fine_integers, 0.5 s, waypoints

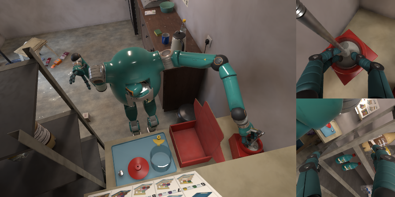R 1 -374 301, 97 5 -23, 22 -47 86, 126, tips 0 -75 146, 12 74 147, -12 74 147. L 632 552 171, 43 42 -80, 47 -86 -20, 26, tips 0 22 146, 12 -18 146, -12 -23 148. Base. Camera 849 -73 1132, -58 11 -81, 26 97 -6
133,-37446,30124,17541,11021,14343,12610,0,-7492,14557,1152,7368,14672,-1151,7367,14672,63158,55175,17147,-26366,-5825,-7644,2560,0,2209,14594,1151,-1796,14642,-1152,-2327,14759,0,0,0

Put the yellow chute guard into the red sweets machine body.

153,-37464,30078,17545,11025,14340,12610,0,-7487,14560,1151,7361,14675,-1152,7361,14675,61731,53691,20747,-26376,-5823,-7616,3230,0,2497,14584,1152,-2496,14642,-1152,-2495,14657,-22,-15,1
